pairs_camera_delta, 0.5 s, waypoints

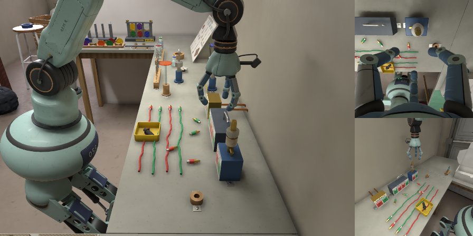R 126 -52 756, 0 85 52, -49 45 -74, 69, tips 0 -43 147, 37 21 147, -37 22 146. Camera 618, 0 -86 -52

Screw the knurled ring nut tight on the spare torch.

position x=-38 y=-13 z=+2 rotation rx=+0.1 ry=-0.2 rz=+0.3 grip=+1 thumb thumb_x=+0 thumb_y=+0 thumb_z=+0 index index_x=+0 index_y=+0 index_z=+0 middle middle_x=+0 middle_y=+0 middle_z=+0
